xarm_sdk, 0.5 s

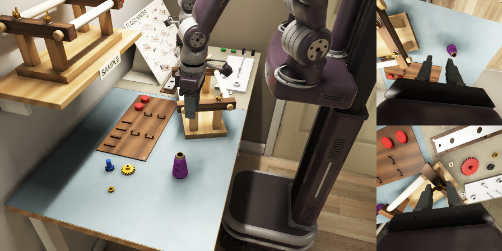R 451 -10 166, 1 0 -100, -15 -99 0, 35. L 338 349 199, 0 0 -100, 0 100 0, 36. Base. Camera 177 1026 700, 19 -76 -63, -97 -26 1
right.set_servo_cartesian([450.8, -10.0, 166.1, -179.9, -0.7, -8.7])
right.set_gripper_position(315)
left.set_servo_cartesian([338.3, 349.4, 199.2, 179.9, -0.2, 179.9])
left.set_gripper_position(323)
base.move(0.0, 0.0, 0.0)

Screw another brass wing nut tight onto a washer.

right.set_servo_cartesian([451.1, -9.7, 161.9, -179.8, -0.8, -8.7])
right.set_gripper_position(225)
left.set_servo_cartesian([338.3, 349.4, 199.2, 179.8, -0.2, 179.9])
base.move(0.0, -0.1, 0.0)
